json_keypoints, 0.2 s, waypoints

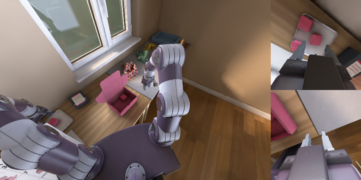R 425 -275 905, 1 -1 -100, 34 -94 1, 40. L 417 500 882, 10 17 -98, 85 -53 0, 68. Base. Camera 10 -25 1519, 55 -19 -81, -33 -94 0
{"right": {"points": [424.6, -274.1, 1024.6, 415.0, -246.7, 904.4, 435.5, -303.0, 904.9]}, "left": {"points": [404.6, 479.1, 999.9, 454.4, 476.3, 882.1, 379.7, 523.4, 882.5]}, "base": [0.0, 0.0, 0.000]}

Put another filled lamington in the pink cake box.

{"right": {"points": [425.5, -273.3, 1024.4, 415.9, -246.0, 904.1, 436.4, -302.3, 904.6]}, "left": {"points": [411.4, 486.0, 952.6, 461.1, 485.3, 834.8, 384.4, 529.1, 835.3]}}
